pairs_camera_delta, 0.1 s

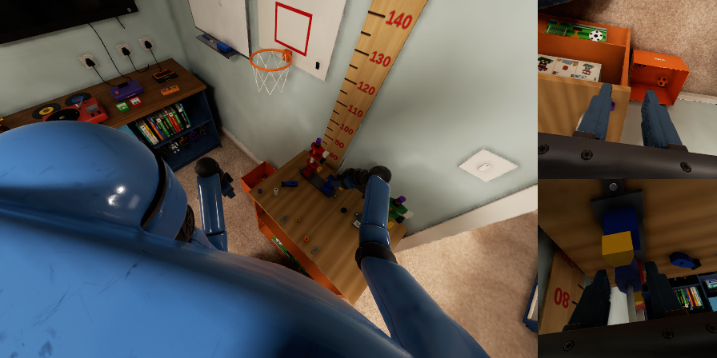R 329 8 882, -37 9 92, -74 56 -36, 42. L -178 58 812, 14 43 89, -64 -65 41, 36. Base. Camera 1593, 0 -53 -85

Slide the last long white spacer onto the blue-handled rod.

R: position x=+13 y=+4 z=-30 rotation rx=+1.0 ry=-0.2 rz=+0.7 | L: position x=+0 y=+0 z=-1 | base forward=+0 left=+0 turn_left=+0.0
